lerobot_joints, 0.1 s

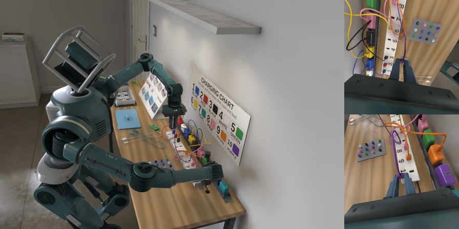R joints 78 20 -88 45 -52 80 -93, 567 -71 61, -24 64 -72, 94 35 0, 16. L joints 120 41 -116 107 -70 79 -10, 439 174 179, 1 0 -100, -93 -36 -1, 11. Torso joints 306. Base. Camera 430 -1013 910, 0 87 -49, 100 3 6
{"right_j1.pos": 78.4, "right_j2.pos": 19.6, "right_j3.pos": -88.4, "right_j4.pos": 44.7, "right_j5.pos": -51.8, "right_j6.pos": 79.9, "right_j7.pos": -92.9, "right_grip.pos": 14, "left_j1.pos": 120.0, "left_j2.pos": 40.8, "left_j3.pos": -115.9, "left_j4.pos": 106.5, "left_j5.pos": -70.1, "left_j6.pos": 78.7, "left_j7.pos": -10.2, "left_grip.pos": 10, "t1.pos": 306.4, "forward.pos": 0.0, "left.pos": 0.0, "turn_left.pos": 0.0}

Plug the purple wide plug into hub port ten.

{"right_j1.pos": 78.3, "right_j2.pos": 12.3, "right_j3.pos": -88.1, "right_j4.pos": 33.3, "right_j5.pos": -51.8, "right_j6.pos": 82.5, "right_j7.pos": -96.3, "right_grip.pos": 0, "left_j1.pos": 120.0, "left_j2.pos": 40.8, "left_j3.pos": -115.9, "left_j4.pos": 106.6, "left_j5.pos": -70.0, "left_j6.pos": 78.7, "left_j7.pos": -10.2, "left_grip.pos": 0, "t1.pos": 306.3, "forward.pos": -0.1, "left.pos": 0.1, "turn_left.pos": 0.0}
